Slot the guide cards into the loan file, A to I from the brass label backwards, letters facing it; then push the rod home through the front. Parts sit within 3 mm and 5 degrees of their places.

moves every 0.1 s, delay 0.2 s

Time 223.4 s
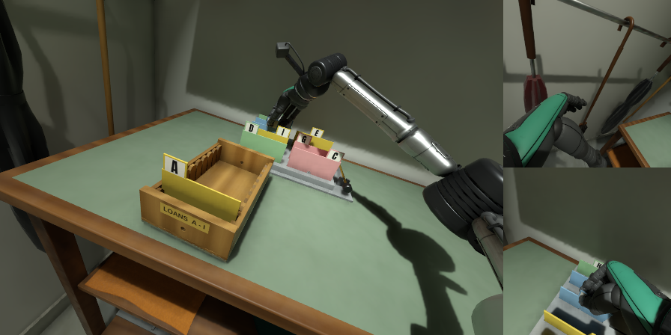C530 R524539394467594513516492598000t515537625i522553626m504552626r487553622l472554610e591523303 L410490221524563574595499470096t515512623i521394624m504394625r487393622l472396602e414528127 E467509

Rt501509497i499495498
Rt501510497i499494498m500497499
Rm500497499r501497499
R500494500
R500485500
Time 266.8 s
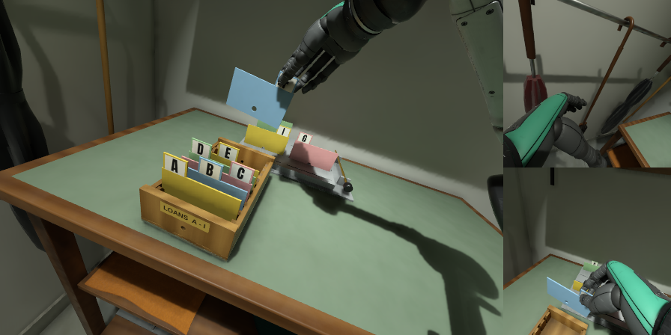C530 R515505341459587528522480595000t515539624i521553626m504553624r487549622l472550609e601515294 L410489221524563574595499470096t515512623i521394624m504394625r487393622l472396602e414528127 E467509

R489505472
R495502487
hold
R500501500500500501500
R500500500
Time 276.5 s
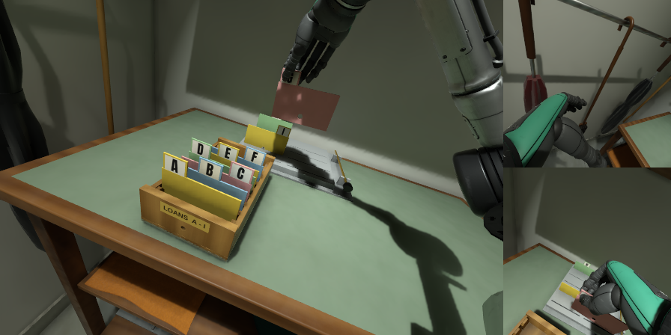C530 R516503354481596521520483596000t515539624i521553625m504552625r487550622l472549609e590512301 L410490221524563574595499470096t515512623i521394624m504394625r487393622l472396602e414528127 E467509

R453509466501501498500
R458509470
R466507476e476491503
R479505485e485492500
R491502493e494495499
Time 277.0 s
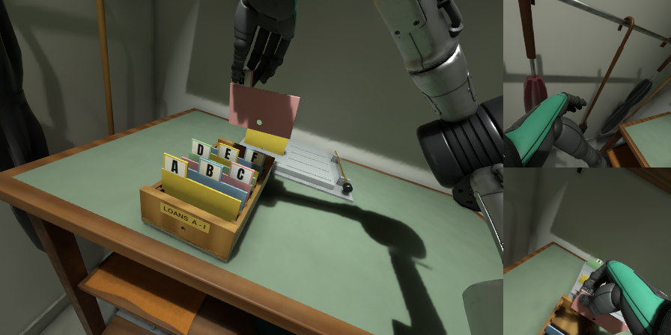C530 R494508338485596523521480596000t515539624i521553625m504552625r487550622l472549609e574506304 L410490221524563574595499470096t515512623i521394624m504394625r487393622l472396602e414528127 E467509

Re498497499
hold
hold
R499508503497499501500
R498516506495498501500
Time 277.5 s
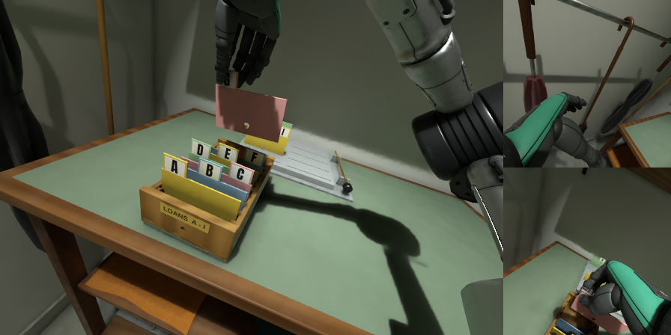C530 R490509335485596523521480596000t515539624i521553625m504552625r487550622l472549609e571503304 L410490221524563574595499470096t515512623i521394624m504394625r487393622l472396602e414528127 E467509

R498523508494498500500
R498524508494498500500
R499523506494499501500
R500521505495499502500
R500517503497500501500
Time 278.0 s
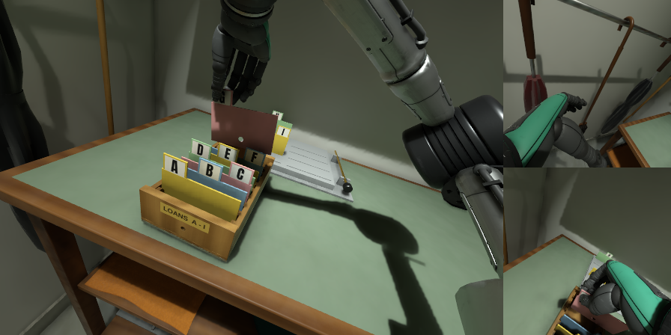C530 R489517337484598515518488598000t515539624i521553625m504552625r487550622l472549609e571507306 L410490221524563574595499470096t515512623i521394624m504394625r487393622l472396602e414528127 E467509

R499515502t499507498m500498499
R497512500500500500500
R497512500501500501500
R501512500502500504500
R506512499502500507500
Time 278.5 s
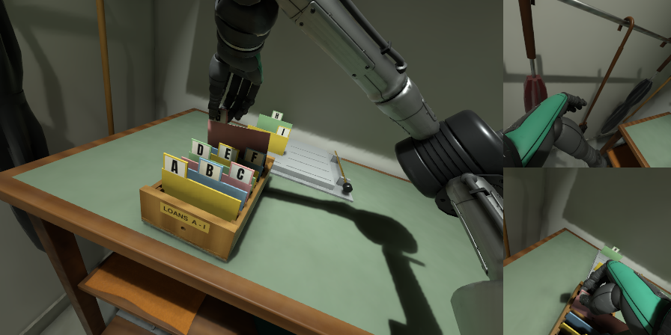C530 R488526338482598510518493598000t514539624i521553625m504552625r487550622l472549609e573512307 L410490221524563574595499470096t515512623i521394624m504394625r487393622l472396602e414528127 E467509

R506507498e516506497
Re507500498
hold
R500499500500500500500
hold
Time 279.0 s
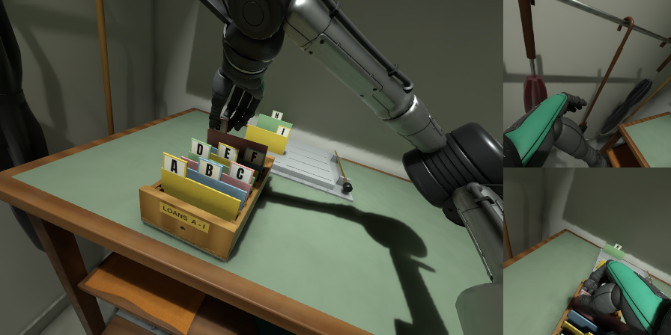C530 R489530338476596512518492598000t514539624i521553625m504552625r487549622l472549609e578515307 L410490221524563574595499470096t515512623i521394624m504394625r487393622l472396602e414528127 E467509

R502503500500500501500
R503509499501500503500
R504515498502500504500
R504516498502500505500
R503513498501500504500t500503499i500498499m500499499r500499500
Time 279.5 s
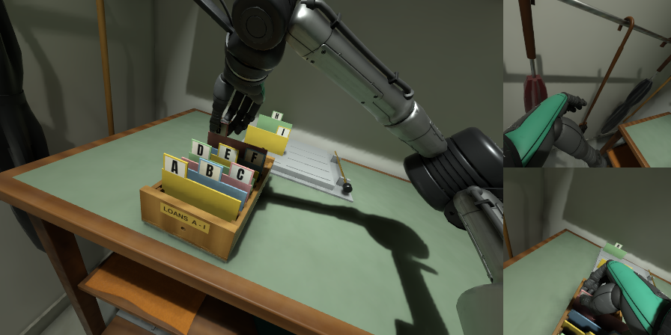C530 R490533338474596513519492598000t514539624i521553625m504552625r487549622l472549609e579516307 L410490221524563574595499470096t515512623i521394624m504394625r487393622l472396602e414528127 E467509

R502506499t499500500i500499500m500499500r500499500
Rt500499500i500501500m500501500r500501500l500501500
Rt500498500i500502500m500502500r500502500l500502500
Rt500498500i500503500m500503500r500503500l500503500
Rt500497500i500503500m500504500r500504500l500504500
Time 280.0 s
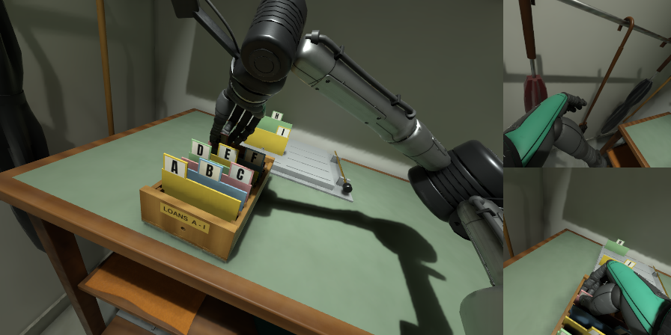C530 R491537338469594514519491598001t514537625i521554626m504552625r487550622l472550609e584519306 L410490221524563574595499470096t515512623i521394624m504394625r487393622l472396602e414528127 E467509

Rt500495500i500506500m500508500r500508499l500510500
Rr501508499l500512500
Ri500504500m500505501r500508500l500509500
Rr500505501l500505500
R500500500
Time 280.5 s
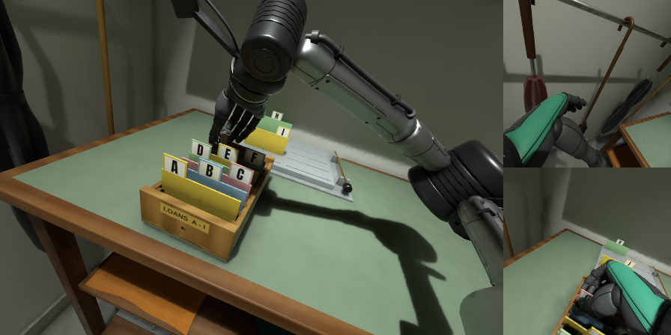C530 R491537338469594514519491598013t514532625i521561625m504561625r487559621l472561609e584519306 L410490221524563574595499470096t515512623i521394624m504394625r487393622l472396602e414528127 E467509

hold
hold
hold
hold
R501486500
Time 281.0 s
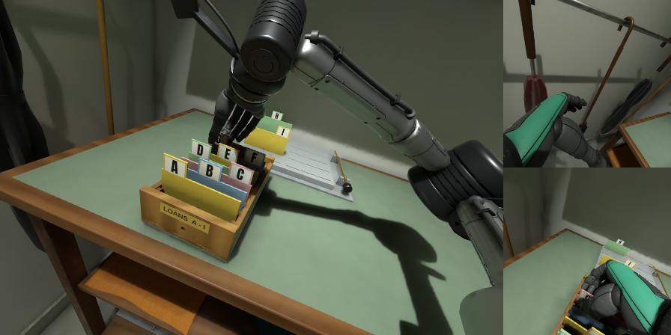C530 R491537338469594514519491598015t515532624i521562625m504562626r487562622l472564609e583519306 L410490221524563574595499470096t515512623i521394624m504394625r487393622l472396602e414528127 E467509

R503472502
R512464510e504488495
R523469520500501501500
R534480531
R540493537500502502500
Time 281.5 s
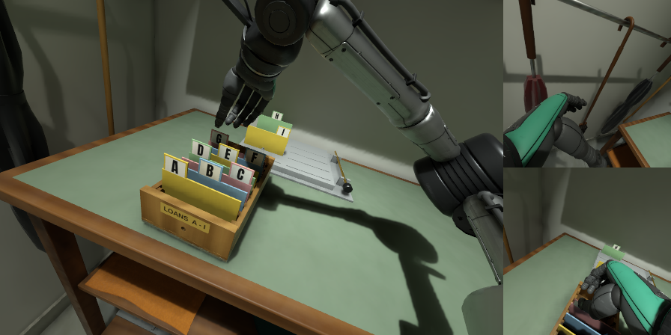C530 R494527340470594514519491598015t515532624i521562625m504562626r487562622l472564609e583516305 L410490221524563574595499470096t515512623i521394624m504394625r487393622l472396602e414528127 E467509

R543501539
R543501539501502501500
R543501539501502501500
R543501539501502502500e518507488
R543501539e516506489
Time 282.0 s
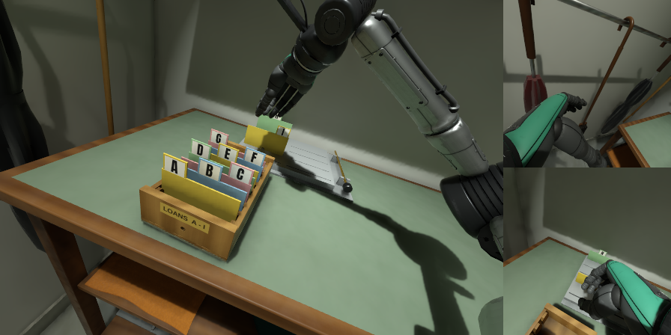C530 R513524359468593515522492597015t515532624i521562625m504562626r487562622l472564609e594520301 L410490221524563574595499470096t515512623i521394624m504394625r487393622l472396602e414528127 E467509

R543500538501501501500e512504492
R543501538501502501500
R542501539
R542501539501502502500
R543501538
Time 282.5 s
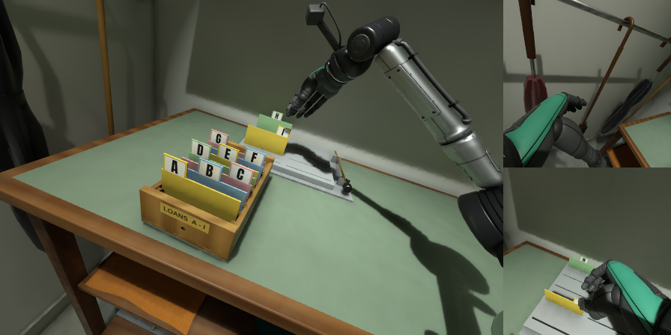C530 R532524377466593516524492597015t515532624i521562625m504562626r487562622l472564609e601523297 L410490221524563574595499470096t515512623i521394624m504394625r487393622l472396602e414528127 E467509

R543501538500502501500
R542501538501502501500
R541501538501502501500e489495508
R540501536501502501500e485492510
R533500530501502501500e484490510
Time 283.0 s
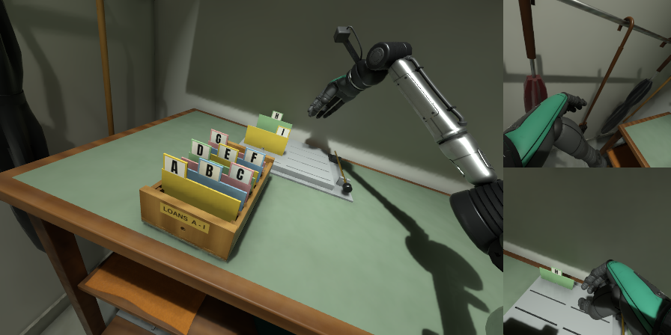C530 R553525396464592517526492596015t515532624i521562625m504562626r487562622l472564609e599524298 L410490221524563574595499470096t515512623i521394624m504394625r487393622l472396602e414528127 E467509

R524501523
R512499513
hold
hold
hold
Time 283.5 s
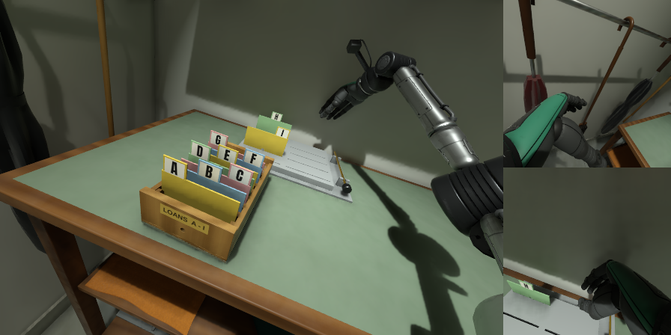C530 R567526411463591518528492596015t515532624i521562625m504562626r487562622l472564609e592521302 L410490221524563574595499470096t515512623i521394624m504394625r487393622l472396602e414529127 E467509

hold
B501501505
B505504519
B510508536
R497499500500500500500 B513511547
B513511545
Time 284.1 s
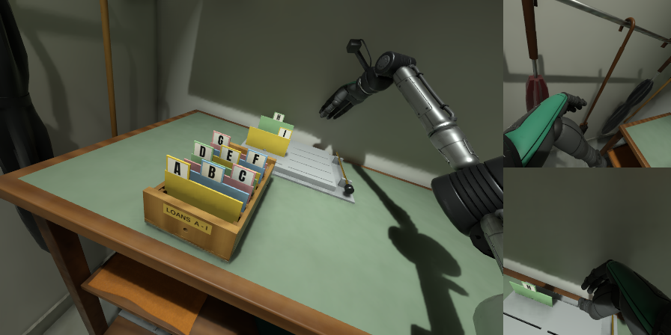C530 R567526411463591519529492595015t515532624i521562625m504562626r487562622l472564609e590521303 L410490221524563574595499470096t515512623i521394624m504394625r487393622l472396602e414529126 E467509

B509508531
hold
hold
hold
hold
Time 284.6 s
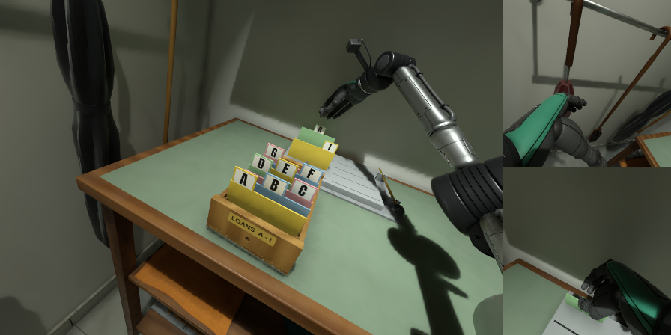C530 R567525411463591519529492596015t515532624i521562625m504562626r487562622l472564609e593521302 L410491221524563574595498470096t515512623i521394624m504394625r487393622l472396602e415529127 E467509

hold
hold
hold
hold
hold
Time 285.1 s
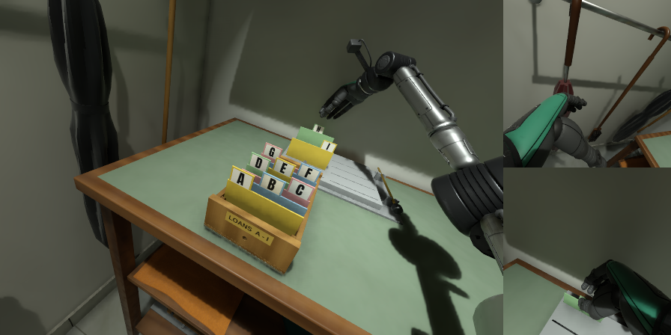C530 R567525411463591519529492595015t515532624i521562625m504562626r487562622l472564609e592521302 L410490221524563574595499470096t515512623i521394624m504394625r487393622l472396602e415529127 E467509

hold
R502505503
R504510507
R505513508
R504511507
R503506504
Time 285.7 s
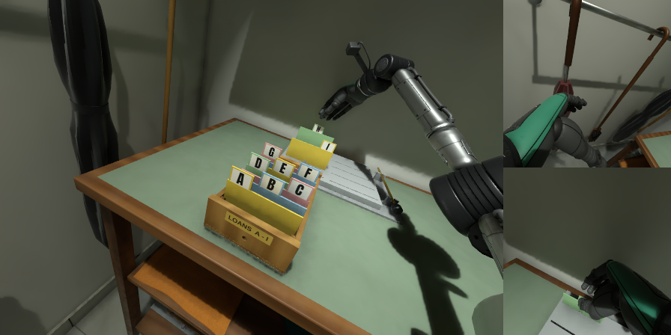C530 R567527412463591519529492595015t515532624i521562625m504562626r487562622l472564609e591521303 L410490221524563574595499470096t515512623i521394624m504394625r487393622l472396602e415529127 E467509

hold
hold
hold
R499509500
R499518500
R499523500
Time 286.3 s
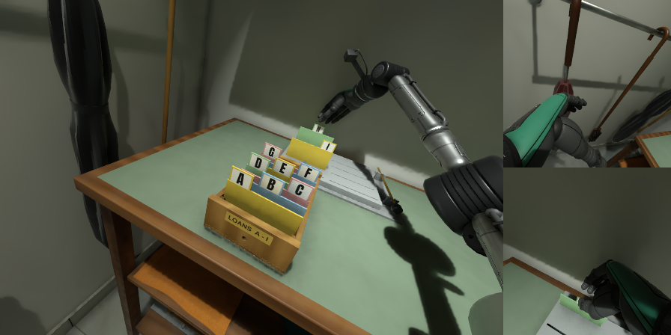C530 R569530414463591519529492596015t515532624i521562625m504562626r487562622l472564609e590522303 L410490221524563574595499470096t515512623i521394624m504394625r487393622l472396602e414529127 E467509

R500520500
R500512500
hold
hold
Rt500504500i500497500m500497500r500496500l500497500
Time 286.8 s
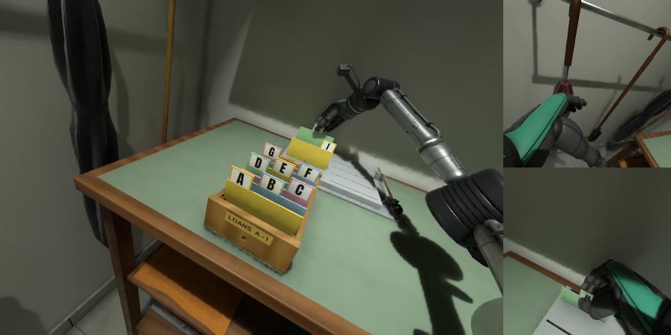C530 R568539414463591519529492595015t515532624i521562625m504562626r487562622l472564609e594526302 L410490221524563574595499470096t515512623i521394624m504394625r487393622l472396602e414529127 E467509

Rt500506500i500495500m500494500r500494500l500494500
Ri500494500
Rt500505500i500494500m500494500r500494500l501494500
Rt500505500i500494500m500494500r500494500l501494500
Rt500505500i500495500m500495500l500495500
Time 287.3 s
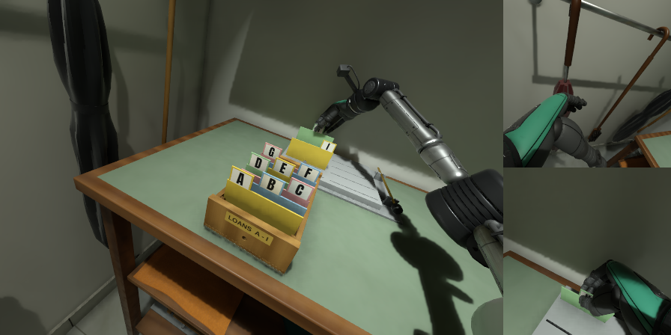C530 R568539414463591519529492596006t515537625i521557626m504557626r487557622l472559609e594526302 L410490221524563574595499470096t515512623i521394624m504394625r487393622l472396602e414529127 E467509

Rt501502499i500498499m501499499r500495499l500494500
Rt501506497i500496498m501499498r500496500
Rt501508497
Rt501509497i500495498m500498499r501499500l500498500
Rr501497499
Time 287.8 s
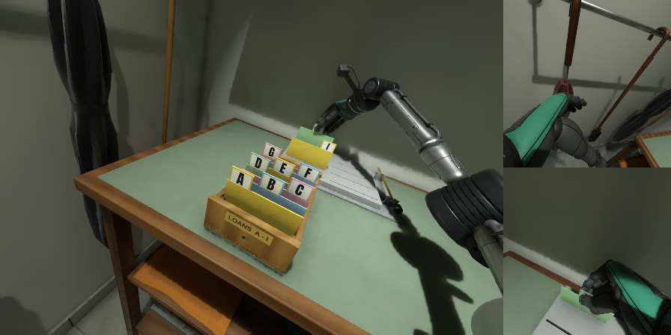C530 R568539414463591519529492596000t515539624i521553626m504553625r487550622l472551610e594526302 L410490221524563574595499470096t515512623i521394624m504394625r487393622l472396602e414529127 E467509

hold
Rt500508498m500499500
hold
R500494500
R500485500
R498472498
R497461494
R491458483500501499500
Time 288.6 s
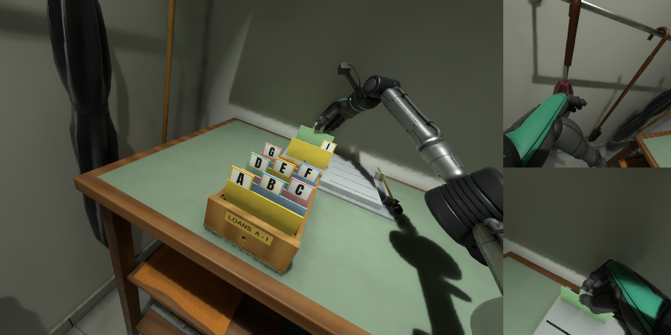C530 R568538414463591519528492596000t515539625i521553626m504552625r487550623l472549610e593525302 L410490221524563574595499470096t515512623i521394624m504394625r487393622l472396602e414529127 E467509

R484464468501501497500
R477471456502501496500e528501481
R475476451503502496500
R473478449502502497500r501497498
R473480449502501497500
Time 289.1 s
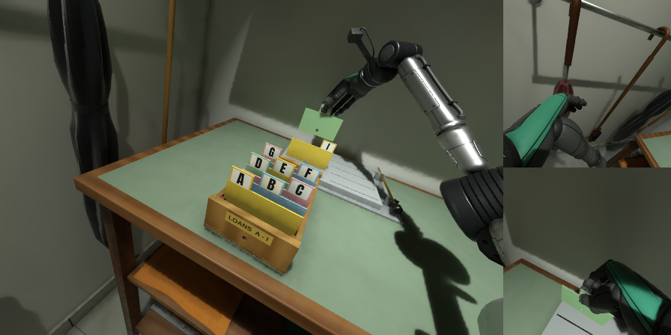C530 R563520403466592521530489595000t515539625i521554626m504552625r487549622l472549610e596522300 L410490221524563574595499470096t515512623i521394624m504394625r487393622l472396602e415529127 E467509

R473479450502501497500
R474480450502501496500r500499499
R473482449501501497500
R472486448501501497500e502494496
R472490447
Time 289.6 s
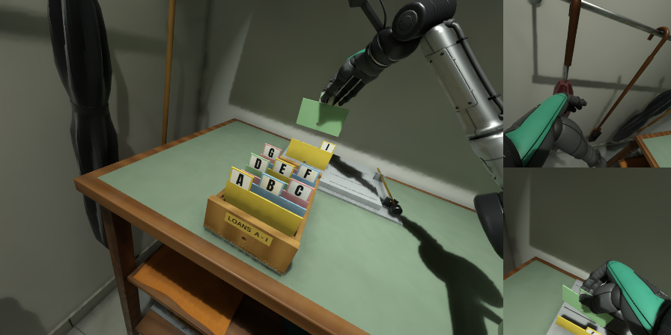C530 R550509379472592527532482593000t515539625i521554626m504552625r488548621l472549610e604523294 L410491221524563574595499470096t515512623i521394624m504394625r487393622l472396602e415529127 E467509

R472495446500501498500
R472499446
R472504447
R475506453t500508497i499494498m500500501
R480507462
